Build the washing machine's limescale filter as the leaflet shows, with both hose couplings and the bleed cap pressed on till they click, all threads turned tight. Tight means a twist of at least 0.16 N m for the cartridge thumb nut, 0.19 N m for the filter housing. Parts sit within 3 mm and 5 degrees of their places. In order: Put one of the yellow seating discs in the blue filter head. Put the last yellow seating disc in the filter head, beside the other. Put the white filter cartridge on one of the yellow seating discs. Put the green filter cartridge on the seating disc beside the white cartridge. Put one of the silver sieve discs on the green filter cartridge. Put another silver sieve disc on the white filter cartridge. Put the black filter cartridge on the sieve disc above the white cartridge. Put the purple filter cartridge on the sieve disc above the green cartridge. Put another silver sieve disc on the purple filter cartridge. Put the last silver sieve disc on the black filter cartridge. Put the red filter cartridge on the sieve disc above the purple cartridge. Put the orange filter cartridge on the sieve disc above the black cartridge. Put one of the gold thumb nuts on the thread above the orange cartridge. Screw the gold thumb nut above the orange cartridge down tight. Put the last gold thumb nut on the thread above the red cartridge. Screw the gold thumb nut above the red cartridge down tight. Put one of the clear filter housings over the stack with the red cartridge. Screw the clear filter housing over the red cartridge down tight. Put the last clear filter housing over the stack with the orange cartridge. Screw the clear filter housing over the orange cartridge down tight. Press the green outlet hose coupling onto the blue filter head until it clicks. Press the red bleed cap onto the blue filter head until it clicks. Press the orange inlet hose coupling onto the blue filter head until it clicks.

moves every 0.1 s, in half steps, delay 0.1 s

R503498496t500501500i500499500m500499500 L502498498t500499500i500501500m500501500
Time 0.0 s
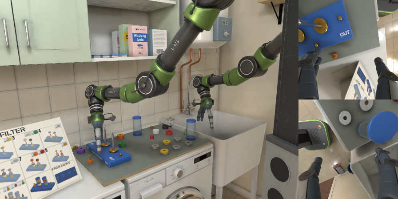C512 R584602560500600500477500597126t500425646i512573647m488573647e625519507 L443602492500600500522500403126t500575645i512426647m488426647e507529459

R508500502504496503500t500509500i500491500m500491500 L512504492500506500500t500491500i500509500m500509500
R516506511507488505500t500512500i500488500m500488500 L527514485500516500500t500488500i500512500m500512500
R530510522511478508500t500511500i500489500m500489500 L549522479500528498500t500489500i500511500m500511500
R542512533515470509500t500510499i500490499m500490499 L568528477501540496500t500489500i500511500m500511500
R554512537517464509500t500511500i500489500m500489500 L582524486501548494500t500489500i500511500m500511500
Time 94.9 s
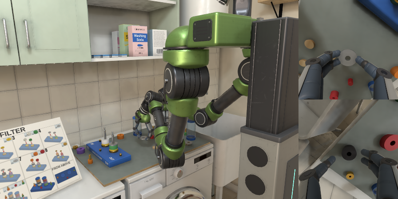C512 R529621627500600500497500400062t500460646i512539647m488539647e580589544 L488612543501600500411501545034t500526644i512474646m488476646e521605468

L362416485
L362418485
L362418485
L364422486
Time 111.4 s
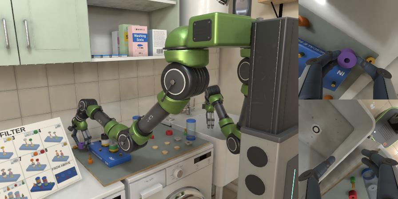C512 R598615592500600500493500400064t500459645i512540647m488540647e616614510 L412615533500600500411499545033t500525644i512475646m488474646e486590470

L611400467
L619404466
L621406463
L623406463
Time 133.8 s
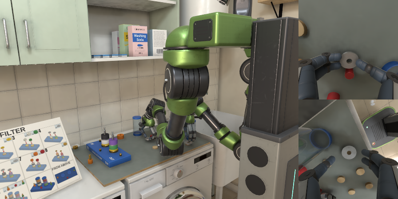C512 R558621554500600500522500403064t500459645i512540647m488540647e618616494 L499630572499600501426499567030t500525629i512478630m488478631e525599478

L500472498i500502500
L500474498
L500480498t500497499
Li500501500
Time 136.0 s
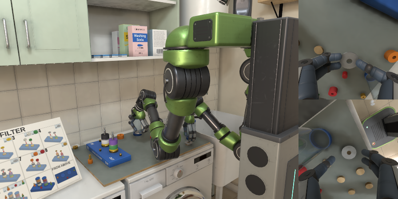C512 R558621554500600500522500403064t500459645i512540647m488540647e618616494 L482612553500600501420499560030t500525629i512478630m488478631e518602472

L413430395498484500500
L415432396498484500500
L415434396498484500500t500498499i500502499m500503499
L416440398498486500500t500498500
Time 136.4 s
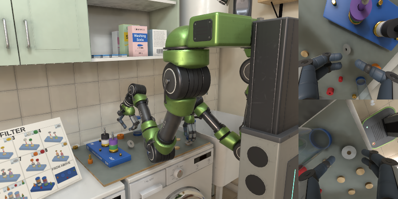C512 R558621554500600500522500403064t500459645i512540647m488540647e618616494 L467600536500600501415500552025t500522628i512479630m488480630e511602469

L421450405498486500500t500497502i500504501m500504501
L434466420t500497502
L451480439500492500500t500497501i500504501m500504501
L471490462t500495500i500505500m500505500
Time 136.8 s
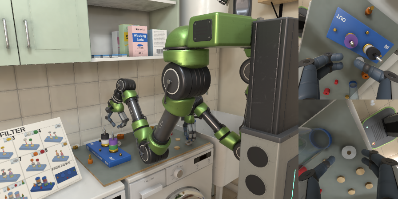C512 R558621554500600500522500403064t500459645i512540647m488540647e618616494 L457594524500600500412500547019t500519629i512482631m488483630e505601467

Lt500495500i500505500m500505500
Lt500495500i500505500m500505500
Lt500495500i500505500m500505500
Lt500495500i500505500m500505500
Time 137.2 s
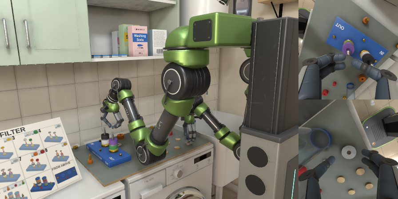C512 R558621554500600500522500403064t500459645i512540647m488540647e618616494 L454593521500600501411500546009t500514629i512488631m488489630e504602466

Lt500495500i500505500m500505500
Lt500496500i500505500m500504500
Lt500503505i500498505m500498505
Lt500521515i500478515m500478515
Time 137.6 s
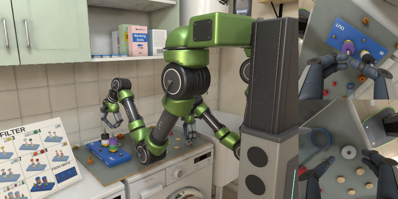C512 R558621554500600500522500403064t500459645i512540647m488540647e618616494 L454594521500600500411500546000t500509629i512493631m488494631e504602466

Lt500548519i500454519m500454519
Lt500559512i500440511m500440512
Lt500545503i500456503m500456504
Li500475497m500475497
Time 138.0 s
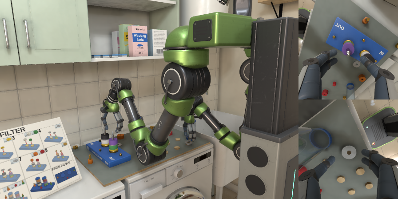C512 R558621554500600500522500403064t500459645i512540647m488540647e618616494 L454594521500600500411500546096t500558650i512445651m488445651e504602466

Lt500510497i500488497m500488497
Lt500505498
L502498500t500500499i500500499m500499499
L502490511t500490499i500511499m500510499
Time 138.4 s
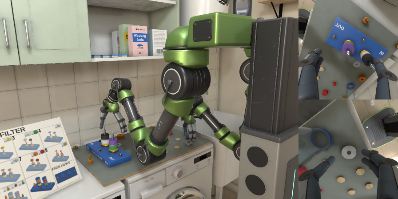C512 R558621554500600500522500403064t500459645i512540647m488540647e618616494 L454594521500600500411500546126t500574646i512427647m488427647e504602466

L500478529500498500500t500489499
L500476563500494500500t500489499i500510499m500509499
L499484598500492500500t500489500i500511500m500510500
L500516616500490500500t500487500i500512500m500511500
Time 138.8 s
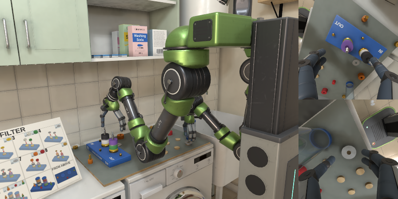C512 R558621554500600500522500403064t500459645i512540647m488540647e618616494 L454591526500600500410500544105t500562645i512440646m488439647e502598472

L499552620500490500500t500487500i500512500m500511500
L498586614500490502500t500488500i500512500m500511500
L500604606500490502500t500488500i500512500m500511500
L498600591502492502500t500488500i500512500m500511500
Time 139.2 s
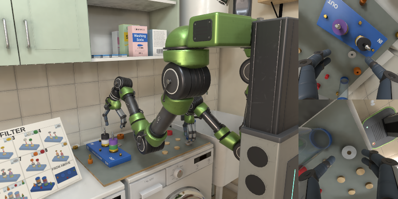C512 R558621554500600500522500403064t500459645i512540647m488540647e618616494 L454599545501600499408501539077t500547645i512454647m488452647e504594478

L499588575502494500500t500488500i500512500m500511500
L500568551502496500500t500488500i500512500m500512500
L500550529t500488500i500512500m500512500
L502538511t500489500i500511500m500512500
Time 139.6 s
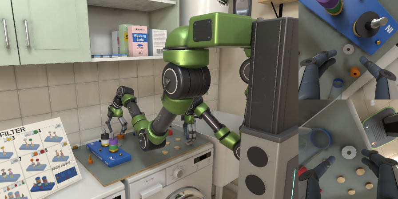C512 R558621554500600500522500403064t500459645i512540647m488540647e618616494 L453612556501600499407501536050t500533645i512467647m488465647e505593481

L502530502t500495500i500505500m500506500
L502526498t500496500i500504500m500506500
L500524498m500502499
L500522498t500492498i500506499m500506499
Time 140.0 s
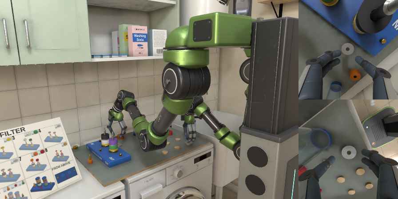C512 R558621554500600500522500403064t500459645i512540647m488540647e618616494 L454617557500600500407501536033t500525645i512475647m488474647e506594479

L500520498t500498500i500501500m500502500
L500518498t500501500
L500516498
L500514498
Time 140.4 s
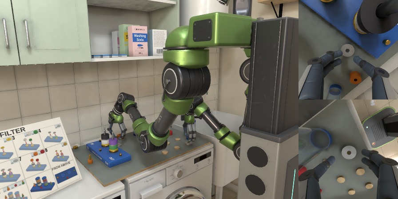C512 R558621554500600500522500403064t500459645i512540647m488540647e618616494 L453620557500600500407501536029t500523645i512477646m488476647e506595479

L500512498
L502508498
hold
L502502498
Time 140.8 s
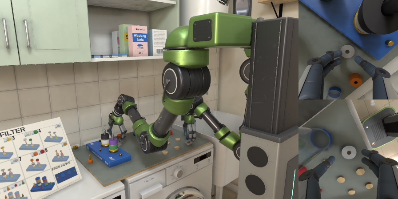C512 R558621554500600500522500403064t500459645i512540647m488540647e618616494 L453622557500600500407500536030t500524645i512477647m488476647e507595478

hold
hold
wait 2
L503508494500492500500
L505518493500486502500
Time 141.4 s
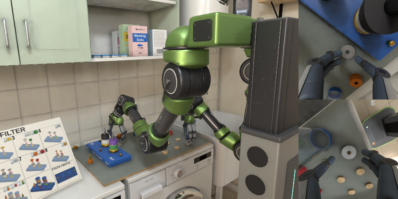C512 R558621554500600500522500403064t500459645i512540647m488540647e618616494 L454622557500600500407500536030t500524645i512477647m488476647e507595478

L507526493500486500500
L505528495500490500500
L503526496
L503522496
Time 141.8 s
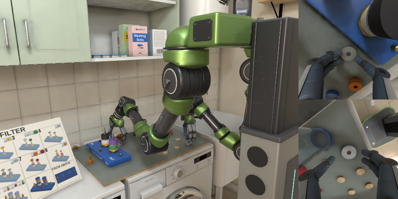C512 R558621554500600500522500403064t500459645i512540647m488540647e618616494 L454626556500600500405500530030t500524645i512477647m488476647e508596477

L500516498
L502512498
hold
hold
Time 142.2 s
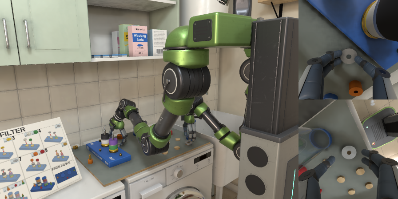C512 R558621554500600500522500403064t500459645i512540647m488540647e618616494 L454629556500600500404500529030t500524645i512477647m488476647e508597477

L502504498500500500500t500501501
hold
hold
L510504492500504500500
L522504484500508498500
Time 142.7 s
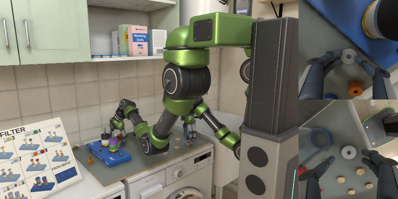C512 R558621554500600500522500403064t500459645i512540647m488540647e618616494 L454629556499600500404499529030t500524645i512477647m488476647e508597476

L538504471500514498500
L553504457498518498500
L568504444498520498500
L579504432498522498500t500497500
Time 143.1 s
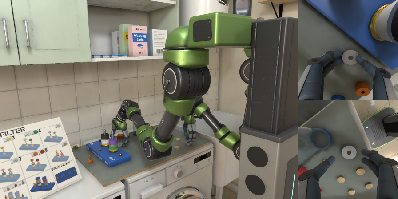C512 R558621554500600500522500403064t500459645i512540647m488540647e618616494 L460628552499600501407499537034t500527646i512477647m488476647e512602471

L584506425498520498500t500496500
L585506419498518498500
L584506417t500495499
L582506414t500495499
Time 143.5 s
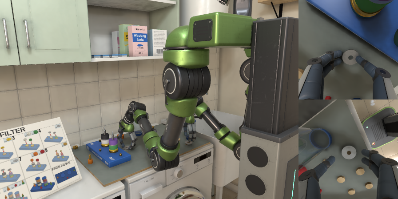C512 R558621554500600500522500403064t500459645i512540647m488540647e618616494 L472628541499600501411498546033t500527646i512477647m488476647e519609459

L581506412t500494499
L577504409t500495499
L574504404496498497500t500495499
L570504404498494498500
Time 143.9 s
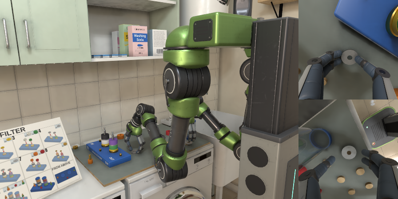C512 R558621554500600500522500403064t500459645i512540647m488540647e618616495 L483629528499600501411499547030t500524645i512477647m488476647e525613447

L562504400498492498500
L557504397498486498500
L547504395498476498500
L537504393496466497500t500499500
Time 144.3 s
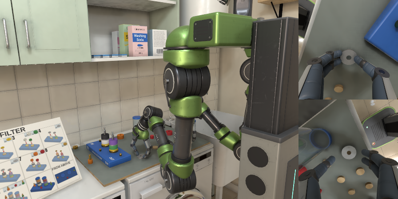C512 R558621554500600500522500403064t500459645i512540647m488540647e618616495 L492629513499600501409499541029t500522645i512477647m488476647e531616433

L523504394496458497500
L506504397496454497500
L487504400498450498500t500501500
L468502402498450500500t500501500
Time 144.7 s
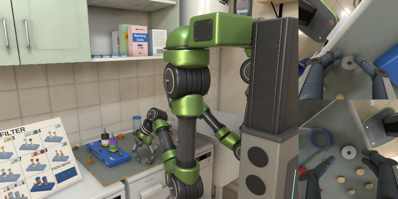C512 R558621554500600500522500403064t500459645i512540647m488540647e618616495 L494629498500600500402500520028t500522645i512477647m488476647e534616423

L451498409498454500500t500502500
L438498412498460500500
L428498419500470500500
L422500421
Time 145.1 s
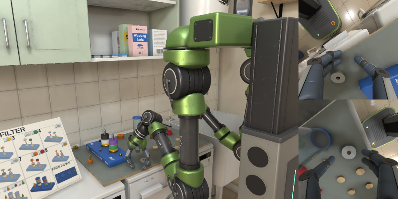C512 R558621554500600500522500403064t500459645i512540647m488540647e617616495 L485629484501600500400501497030t500524645i512477647m488476647e537616418

L419500425500494502500
L417500425498502502500
L415498426500510502500
L417498427500516502500
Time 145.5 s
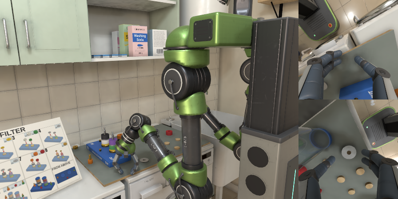C512 R558621554500600500522500403064t500459645i512540647m488540647e618616495 L472629473501600500400501496030t500524645i512477647m488476647e539616418

L420498429500522502500
L426498432500528502500
L436498441500530502500
L449498449500528502500
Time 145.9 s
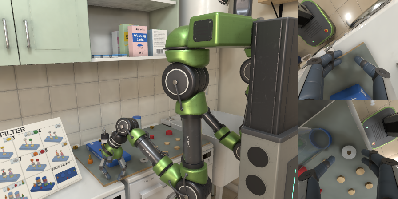C512 R558621554500600500522500403064t500459645i512540647m488540647e618616495 L459629463501600500401501511030t500524645i512477647m488476647e540616421

L463500462500522502500
L475500473500516502500
L485500483500510502500
hold
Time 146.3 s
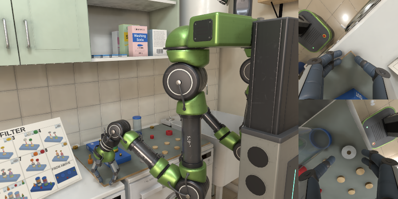C512 R558621554500600500522500403064t500459645i512540647m488540647e618616495 L455629459500600500402500519030t500524645i512477647m488476647e539616422

hold
L500498498
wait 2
L512486511
L528474526
